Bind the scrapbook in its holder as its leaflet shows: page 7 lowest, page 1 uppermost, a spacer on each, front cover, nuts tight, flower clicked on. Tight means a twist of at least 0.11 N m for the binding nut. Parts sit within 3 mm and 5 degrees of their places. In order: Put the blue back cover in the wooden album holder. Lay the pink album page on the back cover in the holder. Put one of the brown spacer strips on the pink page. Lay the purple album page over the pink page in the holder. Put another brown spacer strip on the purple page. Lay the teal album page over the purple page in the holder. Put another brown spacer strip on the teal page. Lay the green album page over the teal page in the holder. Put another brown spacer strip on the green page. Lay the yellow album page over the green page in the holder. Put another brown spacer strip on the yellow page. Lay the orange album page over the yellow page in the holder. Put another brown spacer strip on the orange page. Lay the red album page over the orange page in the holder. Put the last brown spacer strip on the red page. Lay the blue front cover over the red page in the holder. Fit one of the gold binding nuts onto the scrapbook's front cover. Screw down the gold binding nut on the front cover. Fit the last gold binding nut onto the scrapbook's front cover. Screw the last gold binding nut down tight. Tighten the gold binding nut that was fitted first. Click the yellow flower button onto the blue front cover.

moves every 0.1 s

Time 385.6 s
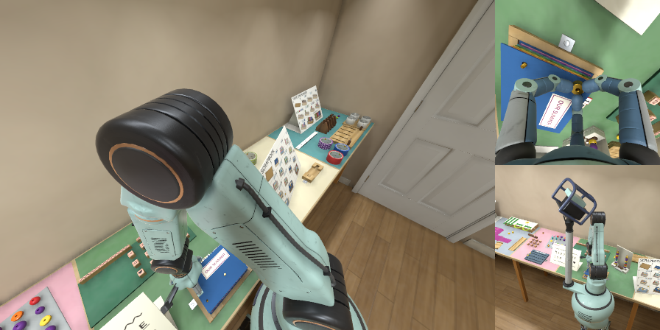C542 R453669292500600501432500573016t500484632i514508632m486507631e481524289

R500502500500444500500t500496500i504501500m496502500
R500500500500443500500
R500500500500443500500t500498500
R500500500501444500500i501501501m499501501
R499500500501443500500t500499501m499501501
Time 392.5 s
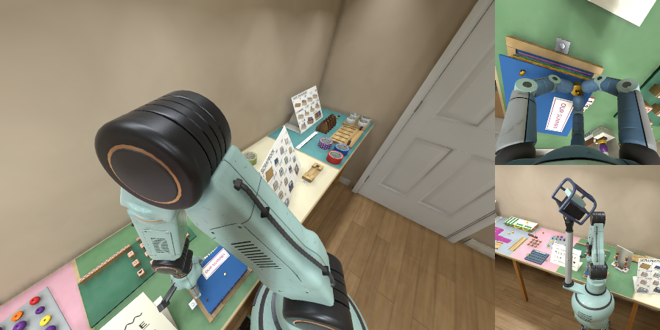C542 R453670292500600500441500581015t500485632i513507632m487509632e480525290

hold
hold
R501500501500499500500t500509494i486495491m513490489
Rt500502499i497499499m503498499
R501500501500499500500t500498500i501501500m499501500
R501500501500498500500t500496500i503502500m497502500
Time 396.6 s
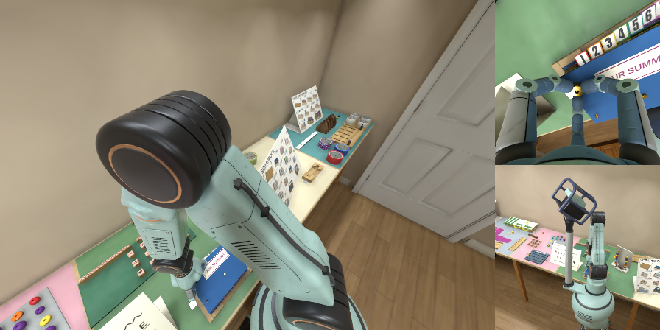C542 R453670292500600500597500476015t500484632i513507632m486509632e480525290

R500500500500510500500
R500500500500516500500
R500500500500527500500
R500500500500536500500
R500500500499540500500
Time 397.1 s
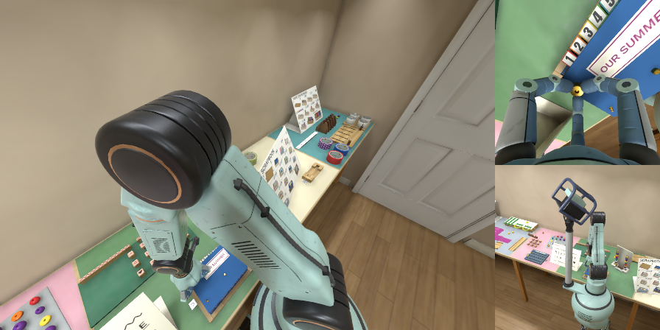C542 R454670292500600500576500435015t500484632i513507632m486509633e480525290

R500500500499541500500
R500500500500541500500
R500500500500540500500t500512493i484492488m516488487
R500500501499541500500t500511493i485493488m515488487
R500500501499542500500i485493489
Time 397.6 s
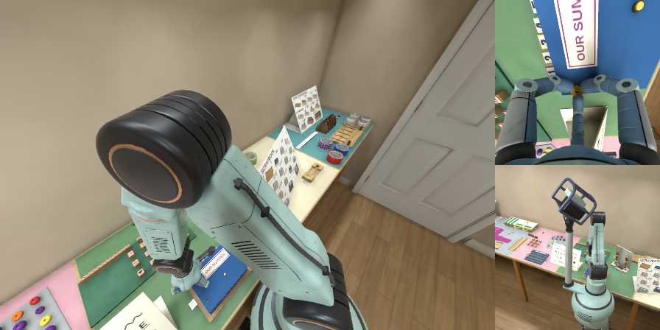C542 R454670292500600500517500401015t500485632i513507632m486509633e480525290

R499500501500541500500t500512492i483492487m517487485
R499500501500541500500t500514491i481491485m519486483
R500500501500541500500t500515490i479490482m520485481
R500500501499541500500t500515489
R500500501499542500500m520484480
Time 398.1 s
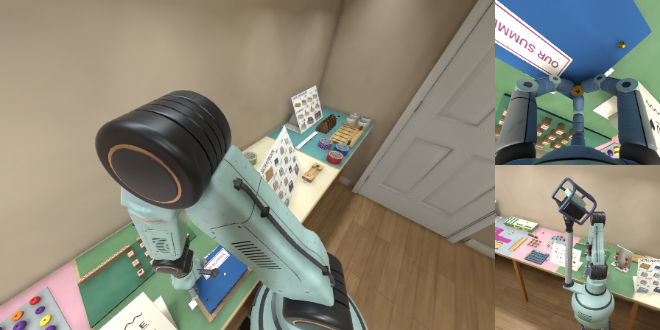C542 R454670292501600500438500422015t500485632i513507632m487510633e480525290

R500500501500542500500
R500500501500541500500
R500500501500541501500
R500500501500542501500
R500500501499541500500
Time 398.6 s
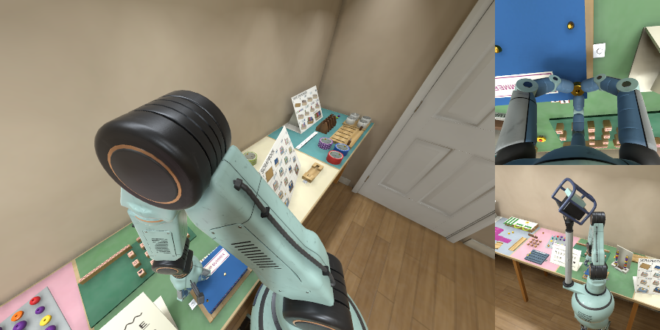C542 R454670292500600500401500487015t500485632i514506632m487510633e480525290

R500500501499541500500i478491481m519483481
R500500501500542500500
R500500501500541500500
R501500501500540500500
R501500501500530501500
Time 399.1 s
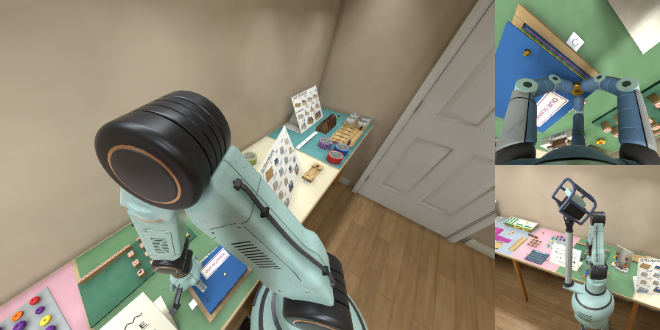C542 R453670292501600500415500553015t500485632i514506632m487510633e480525290

R501500501500520500500
R501500501500515500500i477492481m518482481
R501500501500513500500
R501500501500514500500
R501500501500513500500
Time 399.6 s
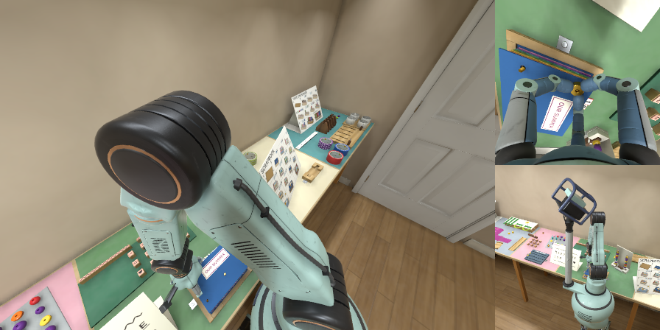C542 R453670292500600500435500576015t500484632i514506632m487509633e480525290

R501500501500508500500
hold
R500500500500499500500i476493480m517482481
hold
hold
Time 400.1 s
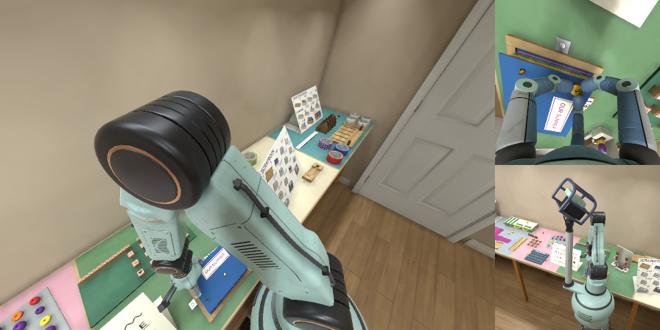C542 R453670292500600500440500580015t500484632i514506632m487509633e480525289

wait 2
Rt500512492i481494486m515488486
Rt500504498i493498496m505494496
Rt500499500i501500500m499500500
Rt500497500i503502500m497501500
Rt500495500i504503500m496502500
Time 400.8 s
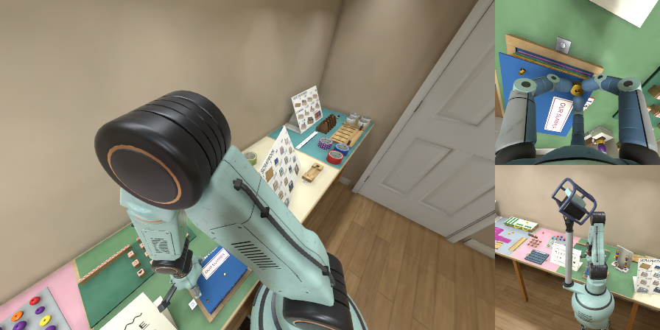C542 R453670292500600500440500580020t500482632i516507632m485510633e480525289

Rt500491501i507506500m492503500
Rt500494500i505504500m494502500
hold
hold
hold
R500499500
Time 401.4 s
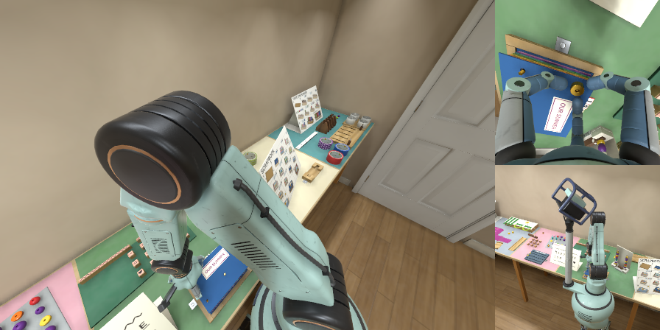C542 R453670292500600500440500580033t500475632i521512632m479512633e480525289

R500496500
R501492500
R501485500
R500477501
R495470505500498498500
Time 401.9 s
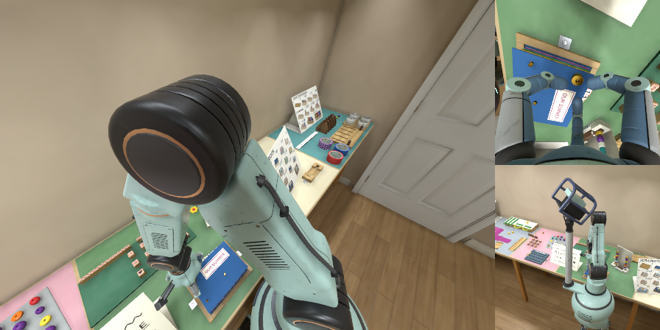C542 R454664292500600500440500580033t500475632i521512632m479512633e486521288

R488467509501497495500
R475469513501496493500
R461474516500496492500
R451484518499498493500
R446492518500500494500
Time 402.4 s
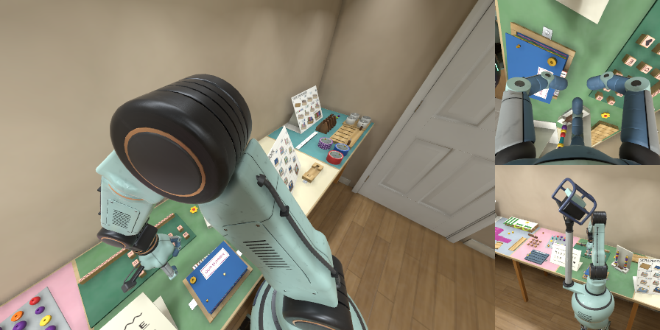C542 R435648300512599501436508576033t500475632i521512632m479512633e486521288

R444498517500502496500
R443501516500503498500
R443504516500503500500
R443506516500503501500
R443506516500503502500
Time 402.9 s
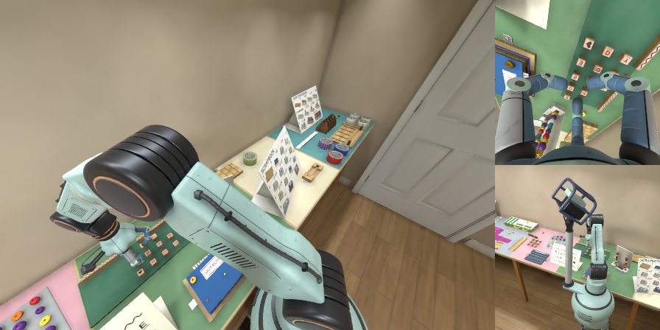C542 R404650308516599499440510579033t500475632i521512632m479512633e467537293

R444505515501504503500
R446502515501504505500
R448499516501504507500
R451494516501504508500
R455491515501504509500
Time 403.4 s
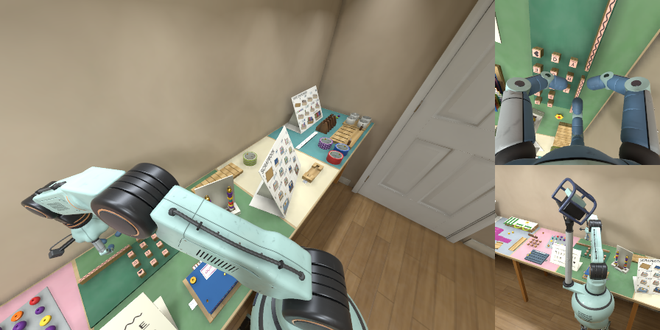C542 R376649317507600499446504584033t500475632i521512632m479512633e453558296

R467490512501503508500
R480492508501502505500
R490495504501501503500
hold
R499500500500500501500
